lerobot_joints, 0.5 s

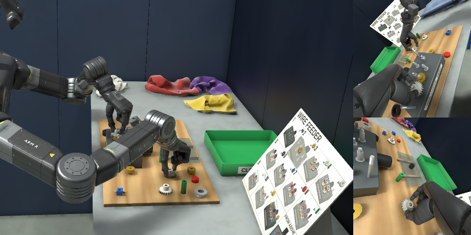R joints 80 35 -63 84 75 -66 -4, 615 -121 35, 0 0 -100, 68 73 0, 17, tips 15 24 124, 15 70 126, 6 44 74, -10 40 66, -21 39 60. L joints 68 32 -46 123 56 -94 33, 460 71 86, 0 0 -100, -81 59 0, 5, tips 15 -32 124, 16 -59 125, 7 -45 62, -10 -43 56, -22 -42 51. Torso joints 181. Base. Camera 340 -1445 762, 19 91 -38, 98 -18 8
{"right_j1.pos": 80.3, "right_j2.pos": 35.1, "right_j3.pos": -63.2, "right_j4.pos": 83.9, "right_j5.pos": 75.0, "right_j6.pos": -65.8, "right_j7.pos": -4.4, "right_grip.pos": 18, "right_thumb_x.pos": 14.9, "right_thumb_y.pos": 24.4, "right_thumb_z.pos": 124.4, "right_index_x.pos": 14.9, "right_index_y.pos": 69.6, "right_index_z.pos": 125.6, "right_middle_x.pos": 6.1, "right_middle_y.pos": 43.9, "right_middle_z.pos": 73.8, "right_ring_x.pos": -9.9, "right_ring_y.pos": 40.4, "right_ring_z.pos": 66.4, "right_little_x.pos": -21.5, "right_little_y.pos": 38.9, "right_little_z.pos": 59.7, "left_j1.pos": 68.1, "left_j2.pos": 32.3, "left_j3.pos": -46.3, "left_j4.pos": 123.2, "left_j5.pos": 55.6, "left_j6.pos": -94.5, "left_j7.pos": 33.0, "left_grip.pos": 5, "left_thumb_x.pos": 15.3, "left_thumb_y.pos": -32.2, "left_thumb_z.pos": 123.6, "left_index_x.pos": 15.8, "left_index_y.pos": -58.7, "left_index_z.pos": 125.1, "left_middle_x.pos": 6.5, "left_middle_y.pos": -45.3, "left_middle_z.pos": 62.5, "left_ring_x.pos": -10.3, "left_ring_y.pos": -43.3, "left_ring_z.pos": 55.5, "left_little_x.pos": -21.8, "left_little_y.pos": -41.6, "left_little_z.pos": 50.7, "t1.pos": 180.8, "forward.pos": 0.0, "left.pos": 0.0, "turn_left.pos": 0.0}

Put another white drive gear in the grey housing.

{"right_j1.pos": 80.3, "right_j2.pos": 35.1, "right_j3.pos": -63.2, "right_j4.pos": 83.9, "right_j5.pos": 75.0, "right_j6.pos": -65.8, "right_j7.pos": -4.4, "right_grip.pos": 3, "right_thumb_x.pos": 15.1, "right_thumb_y.pos": 33.4, "right_thumb_z.pos": 124.4, "right_index_x.pos": 16.1, "right_index_y.pos": 57.5, "right_index_z.pos": 125.7, "right_middle_x.pos": 6.1, "right_middle_y.pos": 44.0, "right_middle_z.pos": 74.0, "right_ring_x.pos": -10.0, "right_ring_y.pos": 39.7, "right_ring_z.pos": 65.9, "right_little_x.pos": -21.2, "right_little_y.pos": 39.4, "right_little_z.pos": 59.2, "left_j1.pos": 68.1, "left_j2.pos": 32.3, "left_j3.pos": -46.4, "left_j4.pos": 123.2, "left_j5.pos": 55.6, "left_j6.pos": -94.5, "left_j7.pos": 33.0, "left_grip.pos": 10, "left_thumb_x.pos": 15.4, "left_thumb_y.pos": -28.0, "left_thumb_z.pos": 123.9, "left_index_x.pos": 15.1, "left_index_y.pos": -62.5, "left_index_z.pos": 125.4, "left_middle_x.pos": 6.5, "left_middle_y.pos": -45.3, "left_middle_z.pos": 62.4, "left_ring_x.pos": -10.1, "left_ring_y.pos": -42.8, "left_ring_z.pos": 55.6, "left_little_x.pos": -21.4, "left_little_y.pos": -41.5, "left_little_z.pos": 51.3, "t1.pos": 180.8, "forward.pos": 0.0, "left.pos": 0.0, "turn_left.pos": 0.0}
